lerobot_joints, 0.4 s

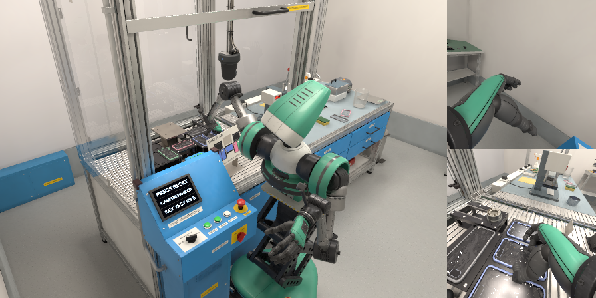R joints 21 135 -103 100 89 -35 170, -122 -760 98, -2 -47 -88, -100 2 1, 38, tips 15 10 114, 15 83 115, 6 44 74, -10 40 66, -22 40 59. L joints 27 16 15 144 20 -91 68, 498 262 317, 69 -52 -50, -67 -73 -16, 96, tips 15 12 123, 21 -106 124, 4 -106 125, -13 -107 122, -28 -104 102. Torso joints 219. Base. Camera 1105 687 1093, -59 -63 -51, -74 68 1
{"right_j1.pos": 21.1, "right_j2.pos": 135.1, "right_j3.pos": -103.4, "right_j4.pos": 99.6, "right_j5.pos": 89.3, "right_j6.pos": -35.3, "right_j7.pos": 169.9, "right_grip.pos": 40, "right_thumb_x.pos": 14.7, "right_thumb_y.pos": 10.1, "right_thumb_z.pos": 113.9, "right_index_x.pos": 15.2, "right_index_y.pos": 83.2, "right_index_z.pos": 115.0, "right_middle_x.pos": 6.5, "right_middle_y.pos": 43.6, "right_middle_z.pos": 74.3, "right_ring_x.pos": -10.1, "right_ring_y.pos": 39.7, "right_ring_z.pos": 65.8, "right_little_x.pos": -21.7, "right_little_y.pos": 39.6, "right_little_z.pos": 59.2, "left_j1.pos": 27.1, "left_j2.pos": 15.8, "left_j3.pos": 15.0, "left_j4.pos": 143.7, "left_j5.pos": 20.3, "left_j6.pos": -90.8, "left_j7.pos": 67.7, "left_grip.pos": 100, "left_thumb_x.pos": 15.0, "left_thumb_y.pos": 12.0, "left_thumb_z.pos": 123.1, "left_index_x.pos": 21.1, "left_index_y.pos": -105.6, "left_index_z.pos": 124.2, "left_middle_x.pos": 3.9, "left_middle_y.pos": -106.2, "left_middle_z.pos": 125.3, "left_ring_x.pos": -12.6, "left_ring_y.pos": -106.9, "left_ring_z.pos": 121.5, "left_little_x.pos": -28.1, "left_little_y.pos": -104.4, "left_little_z.pos": 102.2, "t1.pos": 218.7, "forward.pos": 0.0, "left.pos": 0.0, "turn_left.pos": 0.0}

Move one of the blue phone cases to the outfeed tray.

{"right_j1.pos": 21.3, "right_j2.pos": 134.1, "right_j3.pos": -103.2, "right_j4.pos": 99.0, "right_j5.pos": 90.1, "right_j6.pos": -36.1, "right_j7.pos": 169.0, "right_grip.pos": 43, "right_thumb_x.pos": 14.7, "right_thumb_y.pos": 8.1, "right_thumb_z.pos": 117.9, "right_index_x.pos": 15.2, "right_index_y.pos": 86.2, "right_index_z.pos": 119.0, "right_middle_x.pos": 6.6, "right_middle_y.pos": 43.6, "right_middle_z.pos": 74.2, "right_ring_x.pos": -10.1, "right_ring_y.pos": 39.8, "right_ring_z.pos": 65.7, "right_little_x.pos": -21.5, "right_little_y.pos": 39.5, "right_little_z.pos": 59.1, "left_j1.pos": 27.1, "left_j2.pos": 15.8, "left_j3.pos": 14.9, "left_j4.pos": 143.7, "left_j5.pos": 20.2, "left_j6.pos": -90.7, "left_j7.pos": 67.7, "left_grip.pos": 100, "left_thumb_x.pos": 15.0, "left_thumb_y.pos": 11.9, "left_thumb_z.pos": 123.1, "left_index_x.pos": 21.1, "left_index_y.pos": -105.6, "left_index_z.pos": 124.2, "left_middle_x.pos": 3.9, "left_middle_y.pos": -106.2, "left_middle_z.pos": 125.3, "left_ring_x.pos": -12.6, "left_ring_y.pos": -106.9, "left_ring_z.pos": 121.5, "left_little_x.pos": -28.2, "left_little_y.pos": -104.4, "left_little_z.pos": 102.2, "t1.pos": 218.7, "forward.pos": 0.2, "left.pos": -0.1, "turn_left.pos": 0.0}
